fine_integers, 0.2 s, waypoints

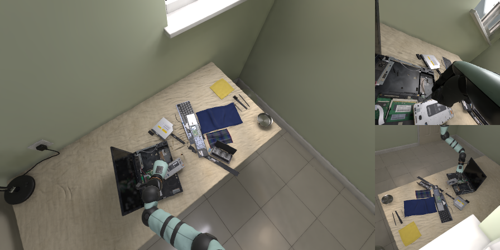R 424 32 878, 10 -9 -99, 73 -67 13, 0, tips 15 39 124, 21 53 125, 5 53 125, -12 43 55, -28 40 51. Base. Camera 246 -34 1777, 30 -22 -93, -59 -81 0
42397,3236,87821,27611,12226,843,0,1525,3919,12395,2093,5308,12549,500,5280,12522,-1182,4319,5518,-2777,4024,5057,0,0,0

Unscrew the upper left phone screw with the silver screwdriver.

42162,3254,87628,24348,18145,1263,34,1763,5690,11707,1996,4235,12139,500,4593,12205,-1161,4234,5605,-2755,4031,5051,0,-27,0
